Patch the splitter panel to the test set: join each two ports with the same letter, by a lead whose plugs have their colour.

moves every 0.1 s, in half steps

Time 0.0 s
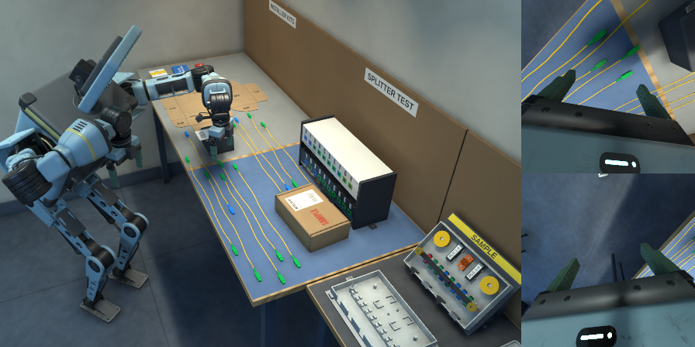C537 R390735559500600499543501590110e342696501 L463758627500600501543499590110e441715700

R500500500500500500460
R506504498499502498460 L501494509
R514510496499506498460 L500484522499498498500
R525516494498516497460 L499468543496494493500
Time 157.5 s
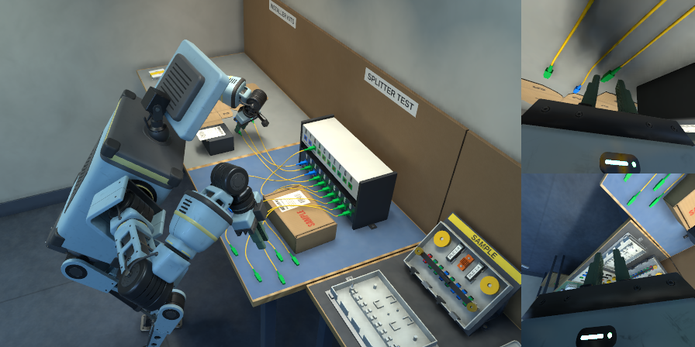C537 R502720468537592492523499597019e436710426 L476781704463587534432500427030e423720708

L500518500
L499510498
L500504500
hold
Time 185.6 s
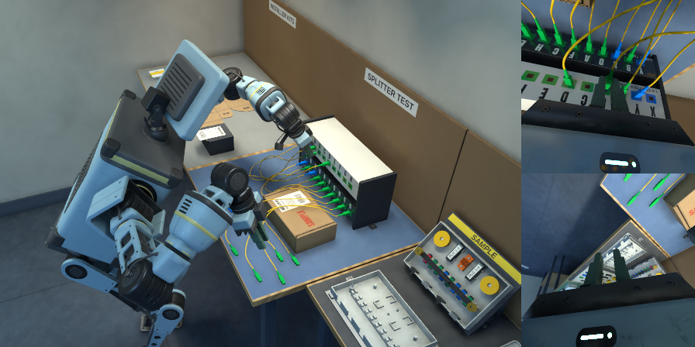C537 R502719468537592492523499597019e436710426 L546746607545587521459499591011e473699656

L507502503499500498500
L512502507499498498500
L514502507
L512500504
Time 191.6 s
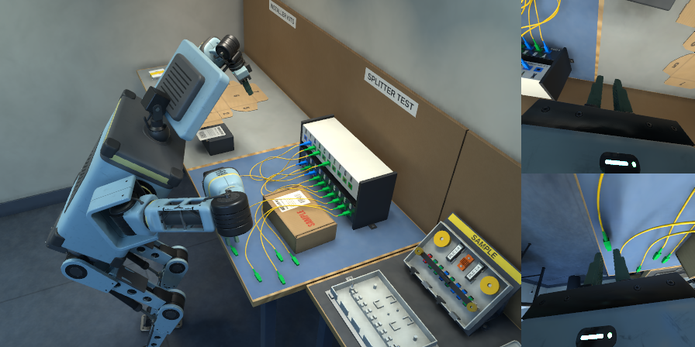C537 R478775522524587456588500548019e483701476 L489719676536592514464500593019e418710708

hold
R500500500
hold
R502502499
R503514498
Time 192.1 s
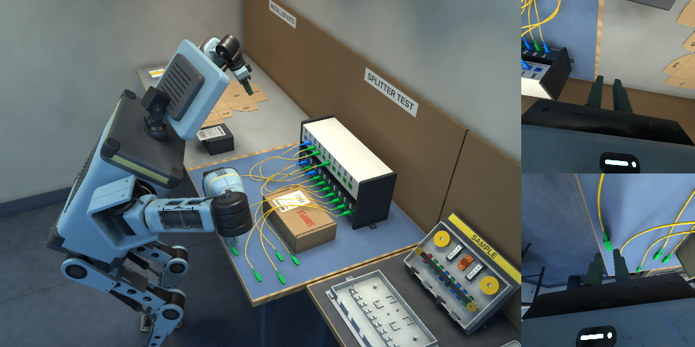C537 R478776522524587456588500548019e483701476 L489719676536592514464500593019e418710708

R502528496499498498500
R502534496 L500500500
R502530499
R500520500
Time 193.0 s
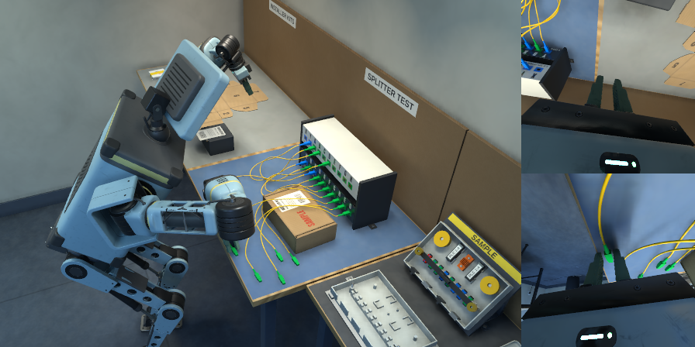C537 R478783521525586456587500548014e484706477 L489719676536592514464500593019e418710708

hold
hold
hold
hold
R515492505500498500500
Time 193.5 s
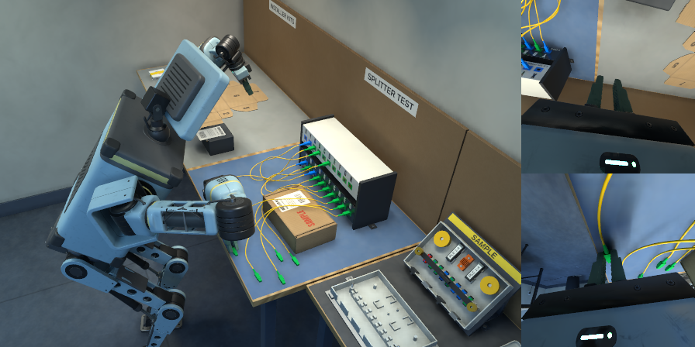C537 R478783521525586456587500548011e484706477 L489719676536592514464500593019e418710708

R531480511500494500500
R550468518500480500500
R564458526500468500500
R570454528500462500500e487466494
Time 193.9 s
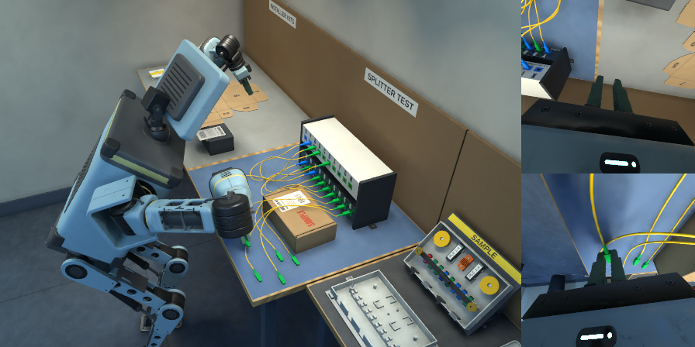C537 R490775526531586461578500563011e483703476 L489719676536592514464500593019e418710708

R575454528500462500500
R576456530502462499500
R575458528502460499500
R575458528499460498500
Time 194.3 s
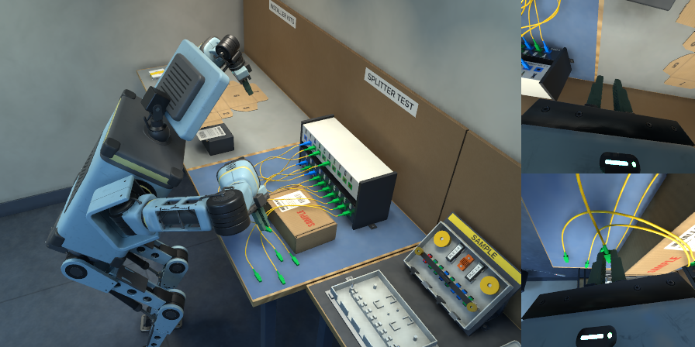C537 R506766532541587472557500582011e481698474 L489719676536592514464500593019e418710708

R574458531499460498500
R575458532499460498500
R576460530500462500500
R578462529500462500500e498494501
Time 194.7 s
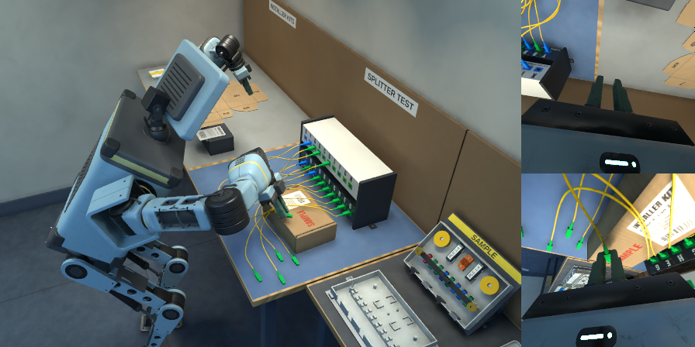C537 R523757539547587484531500595011e480697473 L489719676536592514464500593019e418710708

R578464529501460497500e500498504
R576466530501460497500e503500508
R577468531499460498500
R580468532499460498500
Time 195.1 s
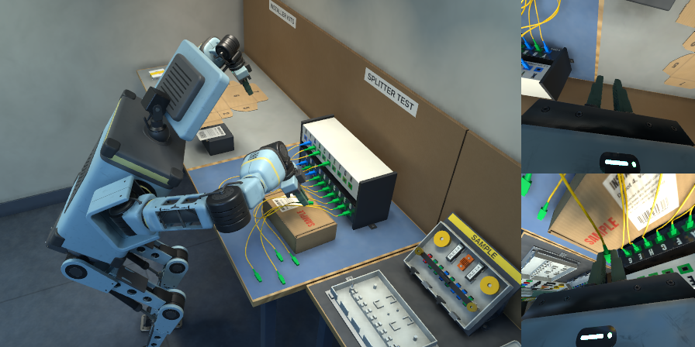C537 R540750546550587499501500600011e481697475 L489719676536592514464500593019e418711708

R582472531500462500500
R580478532500462500500
R580484532499462498500
R573492529499464498500
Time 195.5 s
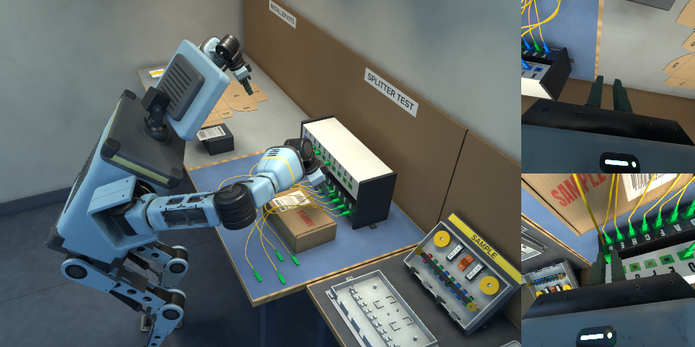C537 R555745552548587512477500597011e484701482 L489719676536592514464500593019e418711708

R566498525499470498500
R552502521499480498500
R539506516499488498500
R523504509
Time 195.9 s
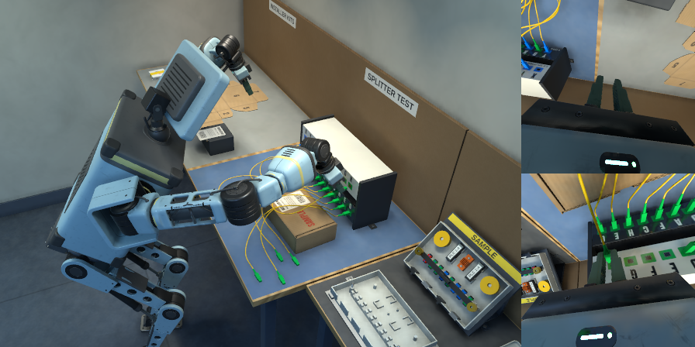C537 R567746557546587519461501592011e488705491 L489719676536592514464500593019e418711708

R510502505
hold
hold
hold
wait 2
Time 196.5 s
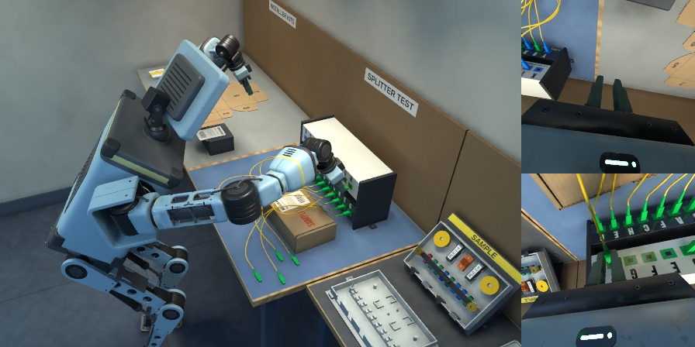C537 R568746557546587519460501592011e488706493 L489719676536592514464500593019e418711708

R502498503501500502500
R506498506
R504500507
R503500505
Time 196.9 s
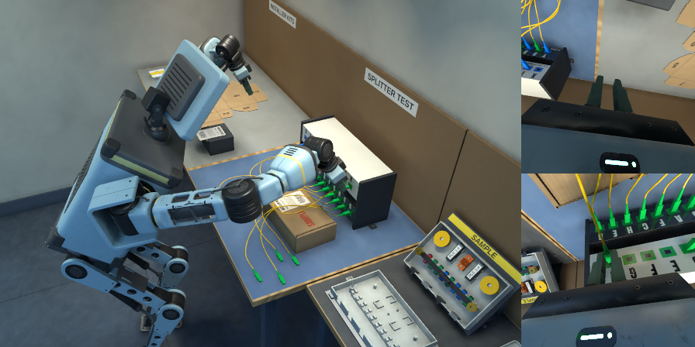C537 R569746558545587520460500592011e488706494 L489719676536592514464500593019e418711708

R506500506
R510500505
R509500504
R508500502
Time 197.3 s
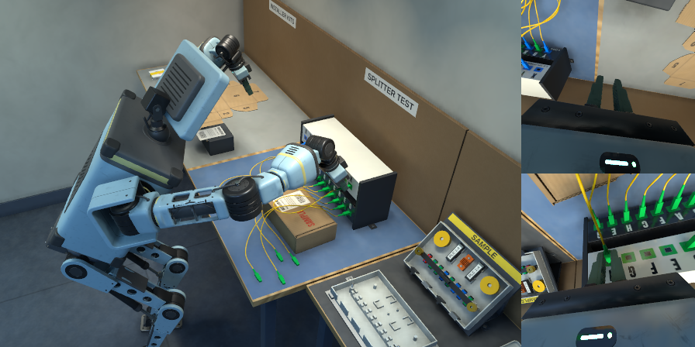C537 R570746559545587520460500592011e489706497 L489719676536592514464500593019e418711708

R508502502502500499500
hold
hold
hold
R509500504
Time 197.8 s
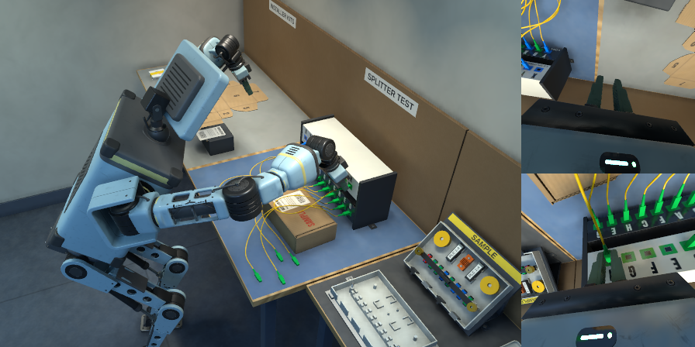C537 R570746559545587520460499592011e489707497 L489719676536592514464500593019e418711708

R515500505
hold
R512502504
hold
hold
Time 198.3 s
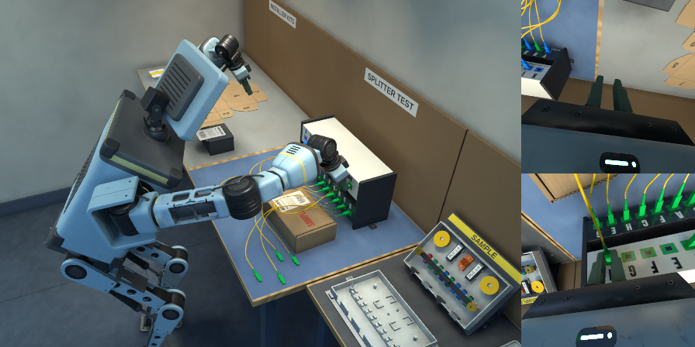C537 R571746560544587520460499592011e489707499 L488719676536592514464500593019e418711708

R515500505
R519500507
hold
R516500506
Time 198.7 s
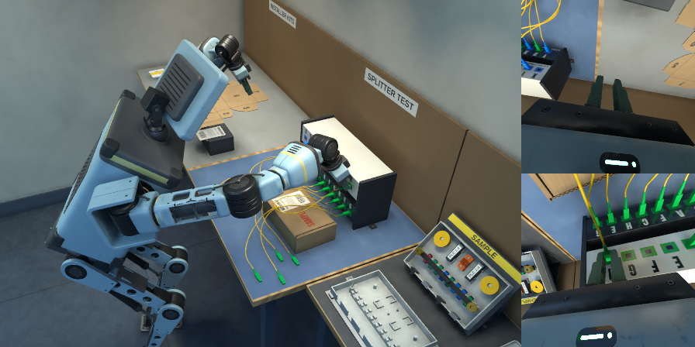C537 R572746560544588520460499592011e489707501 L489719676536592514464500593019e418711708

hold
hold
R506498501
R499498498
hold
